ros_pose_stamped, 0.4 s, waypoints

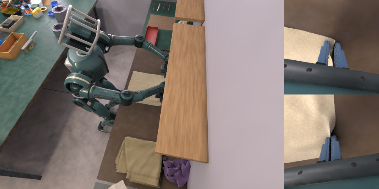R 592 -54 793, -1 0 -100, 100 -1 -1, 2. L 605 209 793, 0 -1 -100, 100 3 0, 13. Base. Camera 543 -713 1929, -9 52 -85, 99 17 0
right_pose: {position: {x: 0.5922, y: -0.0538, z: 0.7931}, orientation: {x: -0.710, y: -0.704, z: 0.003, w: 0.003}}
right_gripper: {position: 0.0022}
left_pose: {position: {x: 0.6052, y: 0.2090, z: 0.7932}, orientation: {x: 0.697, y: 0.717, z: -0.003, w: 0.002}}
left_gripper: {position: 0.0132}
base: {forward: 0.0000, left: 0.0000, turn_left: 0.000}

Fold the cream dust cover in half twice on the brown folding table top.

right_pose: {position: {x: 0.5912, y: -0.0544, z: 0.7892}, orientation: {x: -0.712, y: -0.703, z: 0.005, w: 0.004}}
right_gripper: {position: 0.0041}
left_pose: {position: {x: 0.6031, y: 0.2091, z: 0.7893}, orientation: {x: 0.698, y: 0.716, z: 0.002, w: 0.002}}
left_gripper: {position: 0.0098}
base: {forward: 0.0000, left: 0.0001, turn_left: 0.000}
